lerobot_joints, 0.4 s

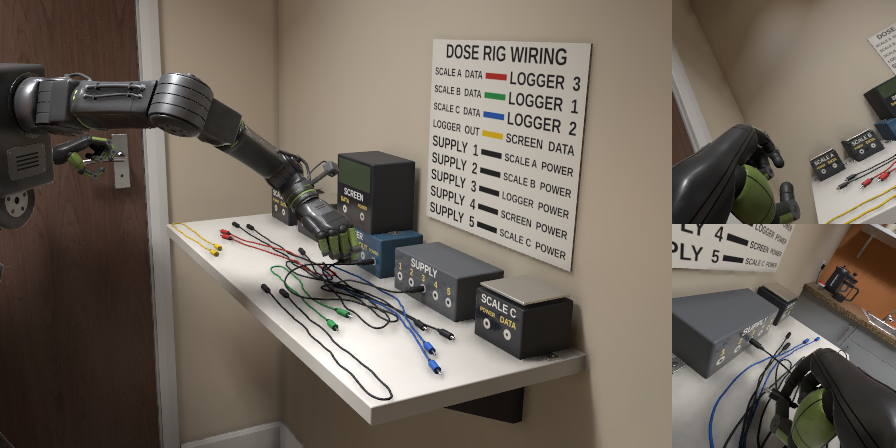R joints 74 113 -105 99 42 -76 134, 141 -750 65, 6 -26 -96, -58 -80 18, 0, tips 19 37 106, 18 56 109, 7 45 63, -10 42 56, -22 42 51. L joints 3 5 -23 125 50 -44 -26, 408 -64 169, 40 -71 -59, -42 43 -80, 9, tips 18 -30 106, 17 -65 108, 6 -43 74, -10 -40 66, -22 -39 60. Torso joints 458. Base. Camera -1178 -1131 504, 93 28 -25, 29 -96 1
{"right_j1.pos": 73.8, "right_j2.pos": 112.6, "right_j3.pos": -104.7, "right_j4.pos": 98.6, "right_j5.pos": 42.4, "right_j6.pos": -76.1, "right_j7.pos": 133.6, "right_grip.pos": 0, "right_thumb_x.pos": 19.4, "right_thumb_y.pos": 37.3, "right_thumb_z.pos": 105.8, "right_index_x.pos": 18.4, "right_index_y.pos": 56.1, "right_index_z.pos": 108.7, "right_middle_x.pos": 6.5, "right_middle_y.pos": 44.6, "right_middle_z.pos": 62.9, "right_ring_x.pos": -9.7, "right_ring_y.pos": 42.2, "right_ring_z.pos": 56.0, "right_little_x.pos": -22.2, "right_little_y.pos": 42.2, "right_little_z.pos": 50.8, "left_j1.pos": 3.4, "left_j2.pos": 5.2, "left_j3.pos": -23.1, "left_j4.pos": 125.3, "left_j5.pos": 50.3, "left_j6.pos": -43.6, "left_j7.pos": -26.0, "left_grip.pos": 10, "left_thumb_x.pos": 17.6, "left_thumb_y.pos": -29.8, "left_thumb_z.pos": 106.1, "left_index_x.pos": 17.5, "left_index_y.pos": -64.6, "left_index_z.pos": 108.0, "left_middle_x.pos": 6.2, "left_middle_y.pos": -43.4, "left_middle_z.pos": 74.1, "left_ring_x.pos": -9.8, "left_ring_y.pos": -40.0, "left_ring_z.pos": 66.1, "left_little_x.pos": -21.6, "left_little_y.pos": -39.3, "left_little_z.pos": 59.5, "t1.pos": 458.3, "forward.pos": 0.0, "left.pos": 0.0, "turn_left.pos": 0.0}

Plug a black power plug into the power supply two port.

{"right_j1.pos": 73.4, "right_j2.pos": 105.5, "right_j3.pos": -110.8, "right_j4.pos": 80.2, "right_j5.pos": 48.0, "right_j6.pos": -70.2, "right_j7.pos": 135.3, "right_grip.pos": 0, "right_thumb_x.pos": 21.5, "right_thumb_y.pos": 60.9, "right_thumb_z.pos": 88.4, "right_index_x.pos": 24.7, "right_index_y.pos": 30.9, "right_index_z.pos": 88.4, "right_middle_x.pos": 6.5, "right_middle_y.pos": 44.1, "right_middle_z.pos": 63.6, "right_ring_x.pos": -9.8, "right_ring_y.pos": 42.0, "right_ring_z.pos": 56.2, "right_little_x.pos": -21.7, "right_little_y.pos": 41.9, "right_little_z.pos": 51.1, "left_j1.pos": 3.3, "left_j2.pos": 5.3, "left_j3.pos": -23.0, "left_j4.pos": 125.3, "left_j5.pos": 50.4, "left_j6.pos": -43.6, "left_j7.pos": -26.0, "left_grip.pos": 9, "left_thumb_x.pos": 17.6, "left_thumb_y.pos": -29.9, "left_thumb_z.pos": 105.8, "left_index_x.pos": 17.3, "left_index_y.pos": -64.6, "left_index_z.pos": 107.2, "left_middle_x.pos": 6.1, "left_middle_y.pos": -43.4, "left_middle_z.pos": 73.8, "left_ring_x.pos": -9.8, "left_ring_y.pos": -40.4, "left_ring_z.pos": 65.9, "left_little_x.pos": -21.4, "left_little_y.pos": -39.3, "left_little_z.pos": 59.5, "t1.pos": 458.2, "forward.pos": -0.1, "left.pos": 0.0, "turn_left.pos": 0.0}
